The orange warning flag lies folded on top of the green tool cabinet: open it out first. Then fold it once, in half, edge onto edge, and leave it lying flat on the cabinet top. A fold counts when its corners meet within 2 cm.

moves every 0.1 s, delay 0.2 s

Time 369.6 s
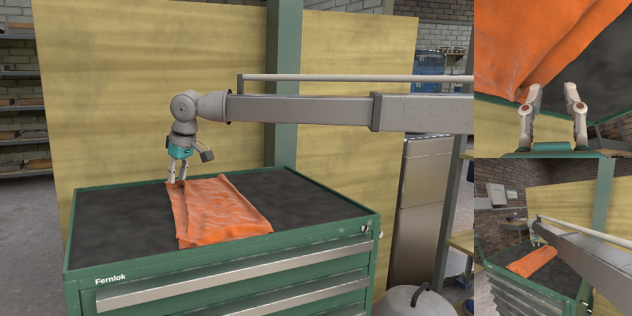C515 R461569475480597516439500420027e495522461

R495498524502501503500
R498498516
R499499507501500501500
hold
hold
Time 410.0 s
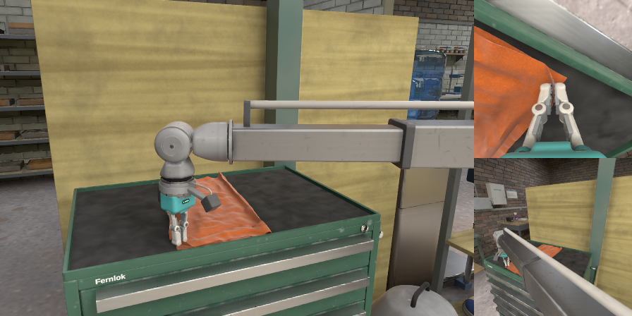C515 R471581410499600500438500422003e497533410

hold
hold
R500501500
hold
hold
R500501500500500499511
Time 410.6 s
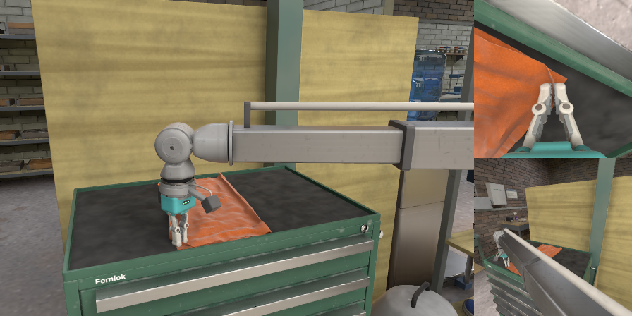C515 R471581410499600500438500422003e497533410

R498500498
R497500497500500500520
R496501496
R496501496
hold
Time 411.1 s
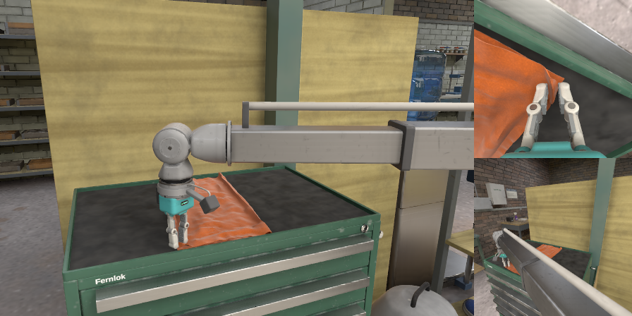C515 R470581409500600500438500422016e496533409

hold
R499500499
hold
hold
R499495499e500495501
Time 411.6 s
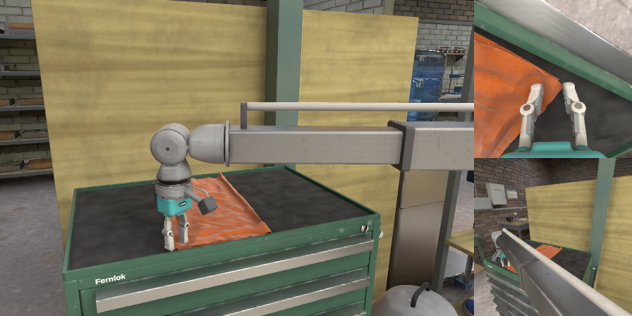C515 R470581408500600501438500422024e495533408

R499487499e500487501
R500480500e500481501
R501479500e500480501
R500485500e500485501
hold
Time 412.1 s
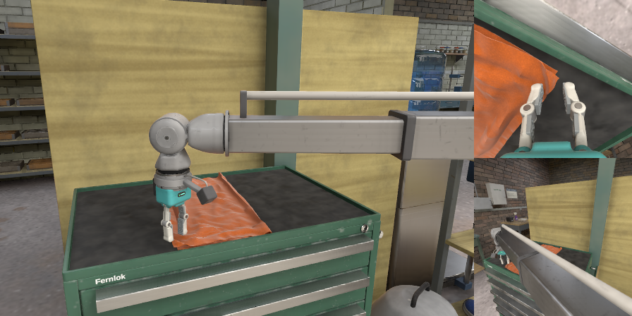C515 R470574408500600500438500422024e495526408

R500499500
hold
hold
R499500509500503500500
R498500519500506500497
R496500530499509500497
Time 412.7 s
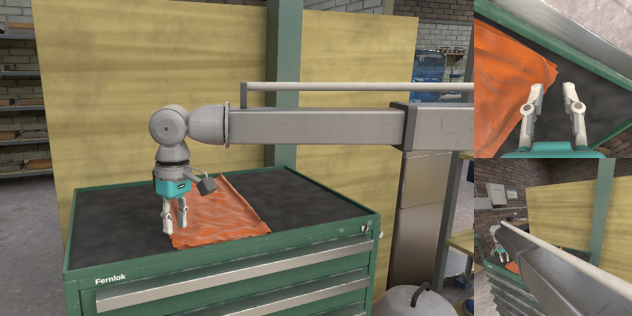C515 R470573409500600500437500422024e495524409

R495500537500513500500
R494500543500516500500
R493500548500518500500
R492500549500520500500
R491500548500522501500
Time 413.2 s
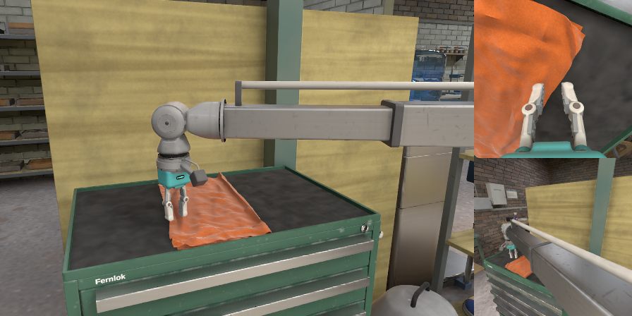C515 R467573426500600500423500436021e493524424

R491500545500524502500
R491500542500524503500
R491499539501523506500
R491499535501523508500
R491498533500523509500
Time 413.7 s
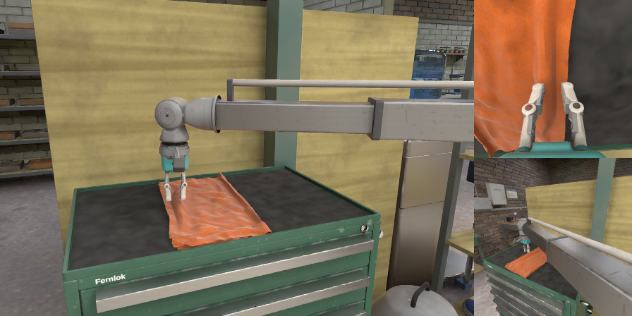C515 R462573454496600500402496478021e489524451

R490498532499523510500
R491497532499523510500
R492496530499522511500
R491495529499521512500
R491494529498521512500
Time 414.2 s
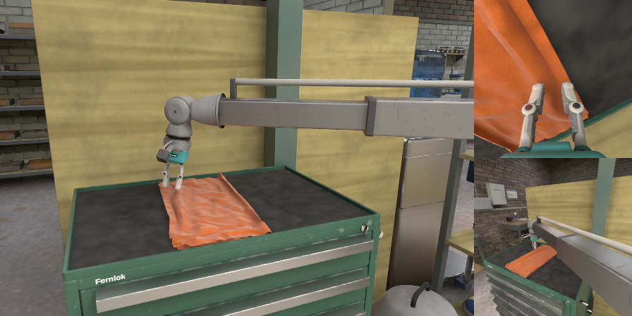C515 R457572472480598505405479523021e492524465

R490494528497521512500
R488493528496521512500
R488493529495521512500
R488493528494521511500
R489493523495518510500
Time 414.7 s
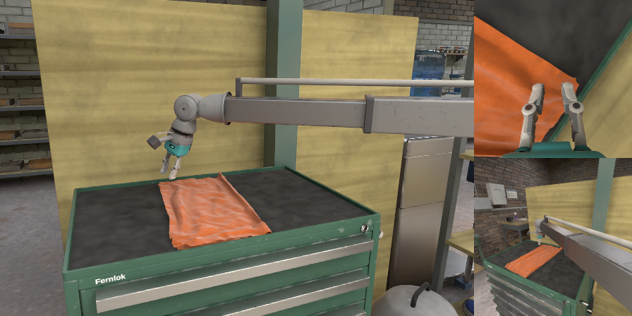C515 R452569488461592512429462559021e495524477

R491494519496514508500
R494495513497510506500
R496497508498506504500
R498498503499503502500
hold
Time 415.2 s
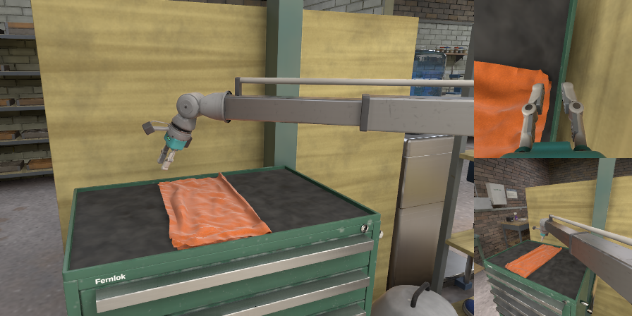C515 R447566499451586517454459579021e495524483

hold
hold
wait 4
R504501500502496497500
R508503501504492495500
R513504502505487492500
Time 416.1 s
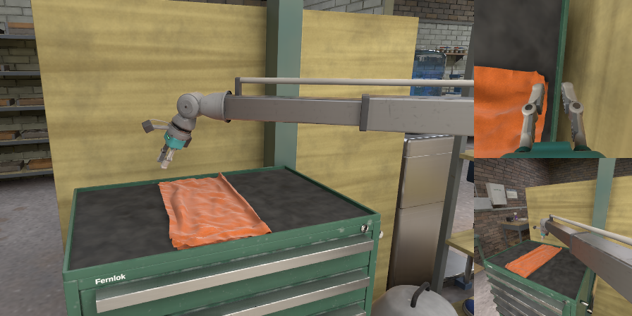C515 R447566500451586517455459579021e495524483

R517505503506483490503
R520506504506481488500
R522506504506479487500
R522506504506478488500
R522505504505477488500
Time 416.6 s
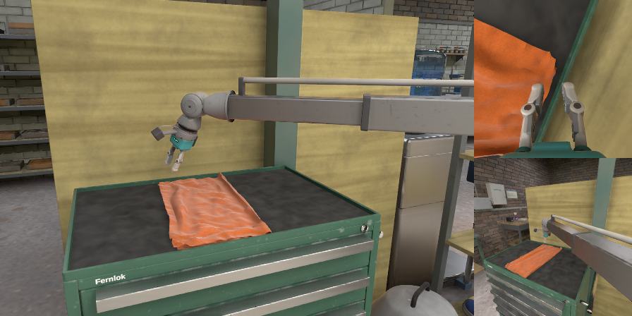C515 R455569501463592513427462557024e498524486

R522505505504477488500
R522504505503477488500
R523504504502476488503
R522503504501476489500
R522502505500476489500
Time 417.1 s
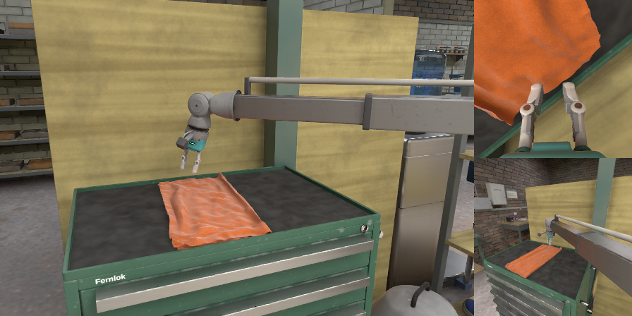C515 R468572503480598508404478516024e502524491

R522501505499477489500
R519501505499480491500
R516500504499483493500
R511500502498488495500
R507500501499493497500
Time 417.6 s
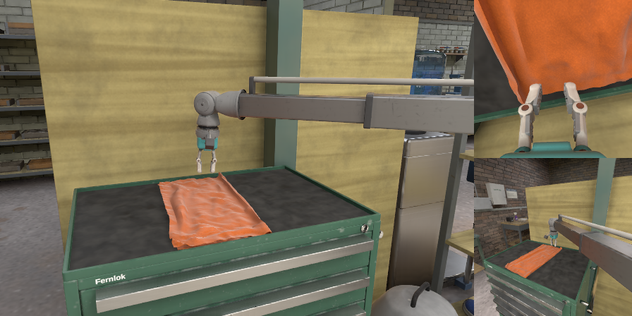C515 R479573506496600502403497475027e505524496

R503500501500496499500
hold
hold
R500500500
R500505500e499505500
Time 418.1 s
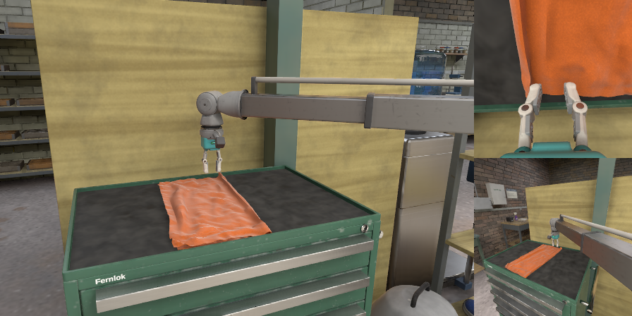C515 R482573506499600500406500465027e506524497

R500513500e499513500
R500519500e499519500
R500519500e499519500
R500513499e499513500
hold
hold
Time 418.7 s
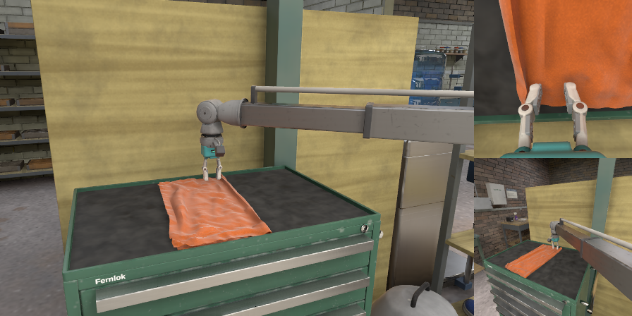C515 R482581506499600500406500465027e506532497

hold
hold
R500500500500500500490
R500500500500500500474
hold
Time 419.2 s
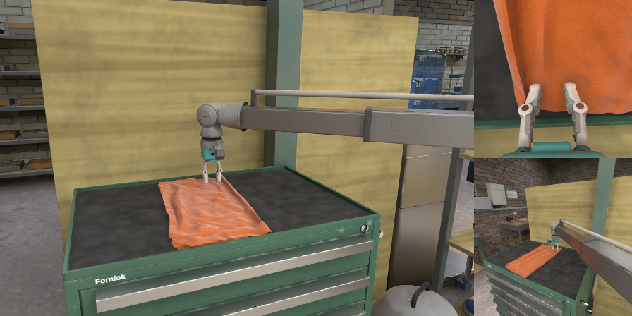C515 R482581506499600500406500465027e506532496

hold
hold
hold
hold
hold
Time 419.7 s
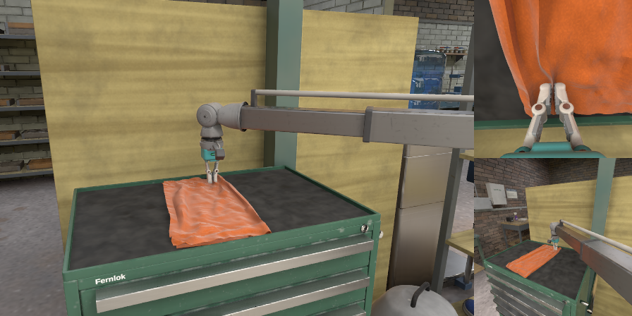C515 R482581506499600500406500465003e506532496

hold
hold
R500499500
R500496500
R501493500e500493501
R501494500e500494501
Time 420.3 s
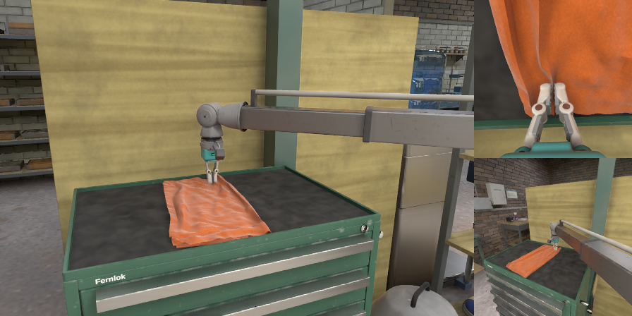C515 R482581506499600500406500465003e506532496

hold
hold
hold
hold
R503499501
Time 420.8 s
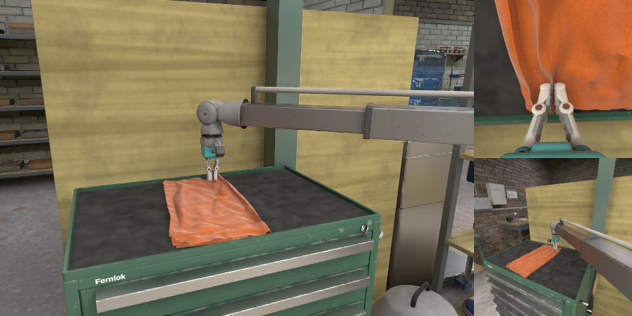C515 R482579506499600500406500465003e506530497

R506499502
R507500502
R507500502
hold
hold
hold
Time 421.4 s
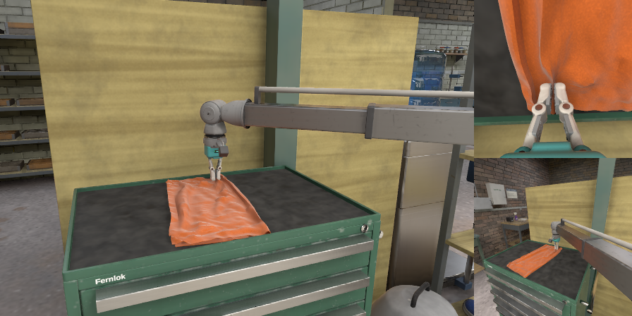C515 R485579507499600500406500465003e508530497

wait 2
R501498500
R500492500e500492501
R500486500e499487501
R500486500e499487501
R500492500e500493500
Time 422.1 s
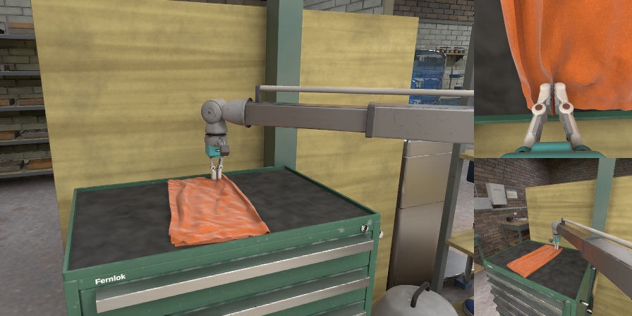C515 R485577507499600500406500465003e509527497

R500498500
hold
hold
hold
R500501500
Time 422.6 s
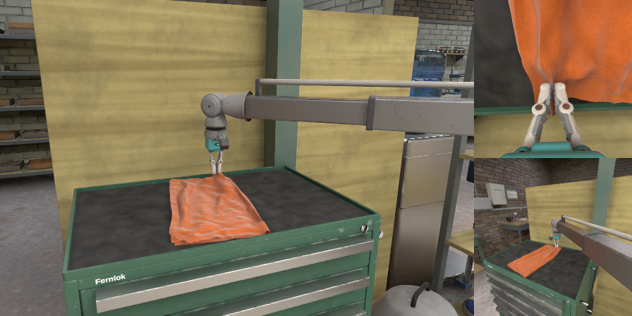C515 R485574507499600500406500465003e509525497

R500506500e500507501
R500513500e500513501
R500515500e500515500
R500511500e500511500
hold
hold
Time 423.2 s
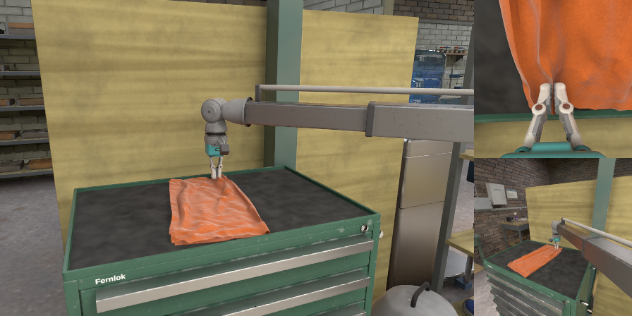C515 R485579507499600500406500465003e509530497

hold
hold
R501499500500500500520
hold
hold
hold
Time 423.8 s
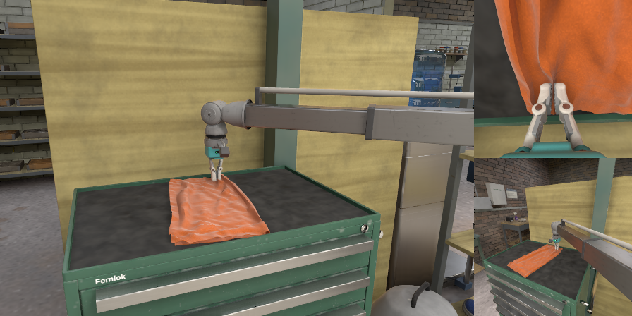C515 R485580507499600500406500465003e509531497

hold
hold
hold
hold
R500498500
R500492500e499493500
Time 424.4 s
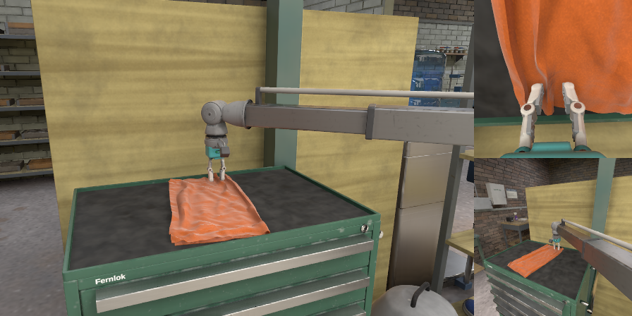C515 R485580507499600500406500465023e509531497

R500486500e499486500
R500483499e499483500
R500487499e499487500
R500494500
hold
